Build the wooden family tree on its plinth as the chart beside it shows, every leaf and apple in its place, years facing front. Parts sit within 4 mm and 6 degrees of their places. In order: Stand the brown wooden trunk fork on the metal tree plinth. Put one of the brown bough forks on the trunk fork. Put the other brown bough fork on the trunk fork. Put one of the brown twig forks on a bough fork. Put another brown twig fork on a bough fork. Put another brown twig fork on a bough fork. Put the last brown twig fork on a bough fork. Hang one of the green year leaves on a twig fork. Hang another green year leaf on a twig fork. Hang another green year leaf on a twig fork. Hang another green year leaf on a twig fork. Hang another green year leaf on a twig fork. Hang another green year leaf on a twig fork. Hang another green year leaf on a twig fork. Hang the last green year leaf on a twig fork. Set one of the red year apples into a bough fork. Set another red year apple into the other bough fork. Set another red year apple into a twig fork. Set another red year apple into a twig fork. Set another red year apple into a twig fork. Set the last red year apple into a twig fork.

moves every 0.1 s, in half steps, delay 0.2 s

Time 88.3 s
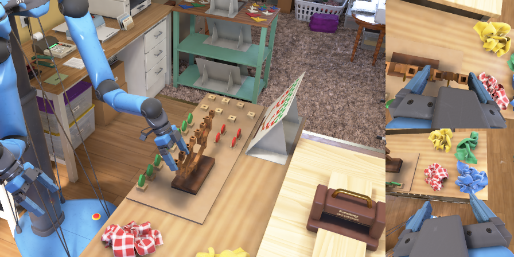C535 R399731478562578490485500401094e349729549 L499743545545586479460498408092e423713617

L453458531500500498460
L454478549500502496460
L460504565498502496460
L472532575498502494460
L481552579498502492460
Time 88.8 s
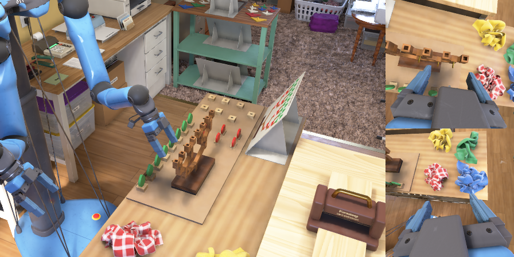C535 R399731478562578491485500401094e349729549 L486737558548585477459498409067e414720626

L485558580496502492473
L485558580496504492500
L486558578496504490500
L486558578496504490500
L485558580496502492500
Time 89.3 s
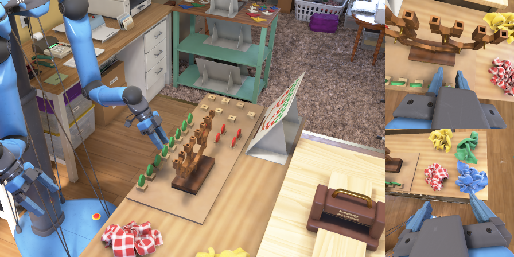C535 R399730478562578491485500401094e349729549 L482751578553580473456499410032e398728649

L486558578496502492500
L486558578496504490500
L486558578496504492500
L486558578496502492500
L486558578496502490500
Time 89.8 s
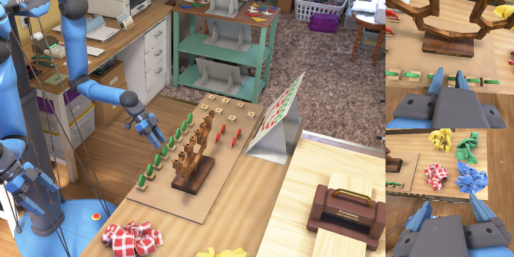C535 R399730478562578490485500401094e349729549 L478769602559574467453499412032e379728665

L486558572498502492500
L488558562498502494500
L493552540498502494500
L497540520
L500522508
